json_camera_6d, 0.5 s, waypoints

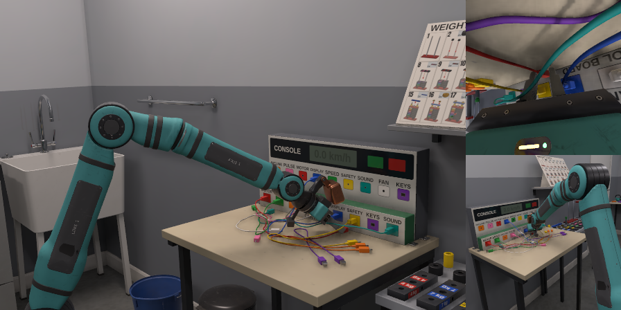R 334 230 1553, 75 60 26, -20 -17 96, 24. Camera 531, -4 -98 -18
{"arm": {"position": [0.334, 0.230, 1.553], "rotation": [-0.625, 0.780, 0.001, -0.205, -0.165, 0.965], "gripper": 0.024}}

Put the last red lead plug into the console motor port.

{"arm": {"position": [0.342, 0.228, 1.556], "rotation": [-0.564, 0.808, -0.170, -0.462, -0.139, 0.876], "gripper": 0.024}}
